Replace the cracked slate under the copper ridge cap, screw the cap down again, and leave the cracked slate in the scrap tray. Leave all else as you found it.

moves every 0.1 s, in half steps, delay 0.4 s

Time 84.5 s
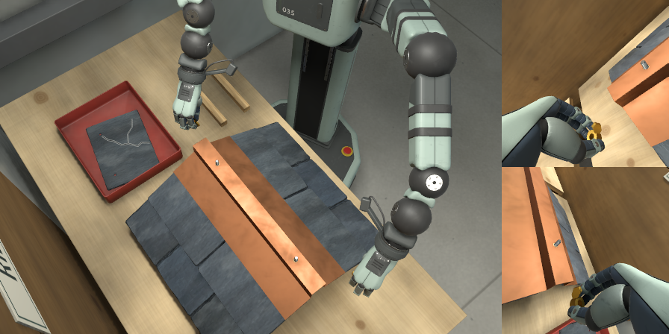C563 R458756413500600500464500407010t512525604i519548605m504548605r490541602e456655481 L546755316500600500560500580011t514476605i518452605m504453605r490458602e574678398

R532502452 L445502544
R529504458 L455504544
R518504476 L475502531
L492500513
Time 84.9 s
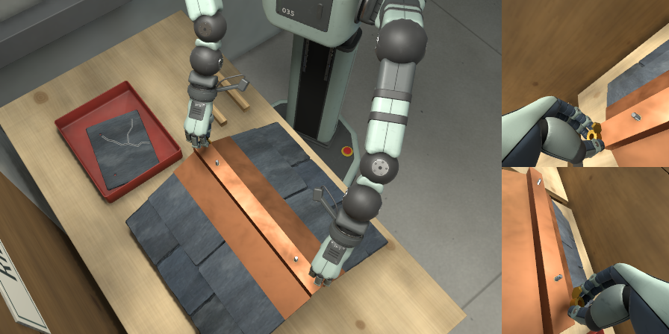C563 R466753398501600501468501405010t512525604i519548605m504548605r490541602e463657473 L526753321500600499554501584011t514476605i518452605m504453605r490458602e561673403

R502498502498500500500
hold
hold
Rt502512497m500494497 L502498502
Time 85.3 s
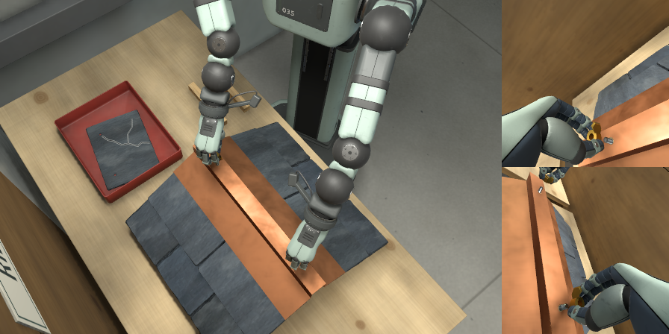C563 R472754389501600501468501405010t512525604i519548605m504548605r490541602e468660466 L517754329500600500553500585011t513476605i517452606m504453605r490458602e555670408

hold
L502498502
hold
hold
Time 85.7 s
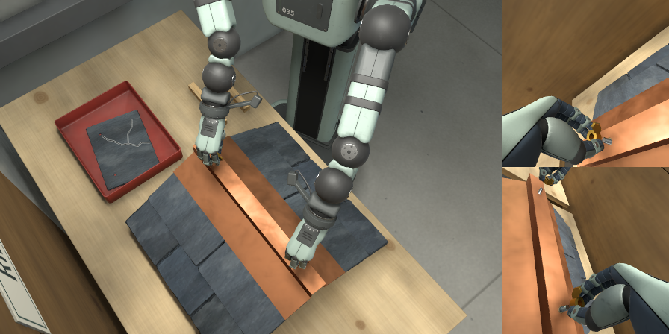C563 R472754389501600500468500405010t512525604i519548605m504548605r490541602e468660466 L516754329500600500553500585011t513476605i517452606m504453605r490458602e555670408

hold
R499500504 L502500502
R497504504 L500506502
R497508504 L498508502
R500508502 L498510502
R500508502 L500510502
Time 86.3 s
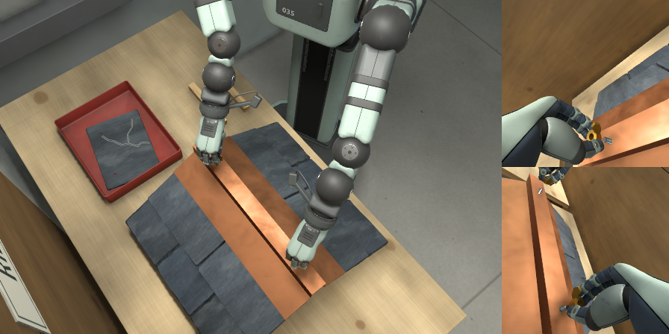C563 R472754389501600500468500405010t513525605i519547605m504547605r490541602e468660466 L517754329500600500553500585011t513476605i517452606m504453605r490458602e555670408

R499510504 L500510502
R499510504 L500508502
R499510504 L499508504
R500508502 L499508504
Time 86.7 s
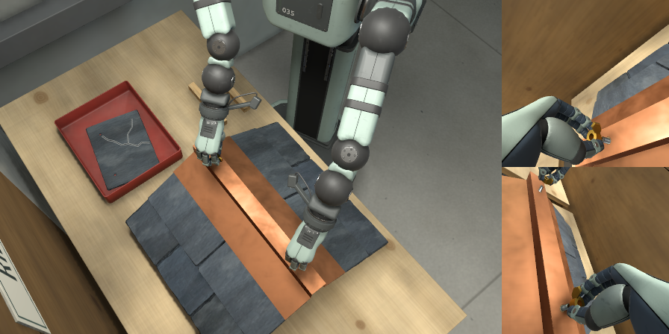C563 R472756389501600500468500405010t513525605i519547605m504547605r490541602e467661465 L517756329500600500553500585011t513476605i517452606m504453605r490458602e555672407

R500508502 L499508504
R500508502 L500508502
R499508504 L502508502
R499508504 L501506504
